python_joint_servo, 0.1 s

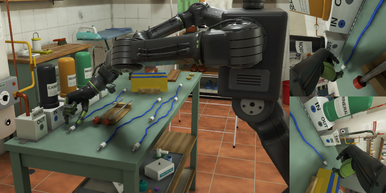R joints 103 52 -122 93 43 -60 45, 593 -394 114, 6 -56 -83, 99 10 0, 18, tips 15 23 124, 15 70 126, 6 44 74, -10 40 66, -21 39 60. L joints 83 -4 -114 54 47 -81 59, 623 68 34, 0 61 -79, -100 0 0, 17, tips 15 -25 124, 15 -68 126, 6 -44 74, -10 -40 66, -21 -39 60. Torso joints 436. Base. Camera 12 1056 474, 30 -91 -29, -95 -31 -1
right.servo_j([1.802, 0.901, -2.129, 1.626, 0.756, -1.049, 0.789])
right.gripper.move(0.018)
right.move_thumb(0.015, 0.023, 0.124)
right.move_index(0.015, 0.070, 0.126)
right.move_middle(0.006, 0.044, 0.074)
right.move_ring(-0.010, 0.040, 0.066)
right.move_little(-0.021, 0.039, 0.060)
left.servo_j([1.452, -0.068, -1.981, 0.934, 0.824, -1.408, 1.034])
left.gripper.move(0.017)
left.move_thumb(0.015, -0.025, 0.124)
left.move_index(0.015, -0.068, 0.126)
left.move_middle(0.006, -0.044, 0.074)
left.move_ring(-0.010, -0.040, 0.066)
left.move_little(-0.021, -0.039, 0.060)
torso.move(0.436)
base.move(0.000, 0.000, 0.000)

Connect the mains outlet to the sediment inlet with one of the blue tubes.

right.servo_j([1.813, 0.896, -2.145, 1.626, 0.761, -1.043, 0.796])
right.move_middle(0.006, 0.044, 0.075)
right.move_ring(-0.010, 0.040, 0.067)
left.servo_j([1.391, -0.077, -1.928, 0.890, 0.743, -1.412, 1.029])
left.gripper.move(0.008)
left.move_thumb(0.015, -0.031, 0.124)
left.move_index(0.015, -0.061, 0.126)
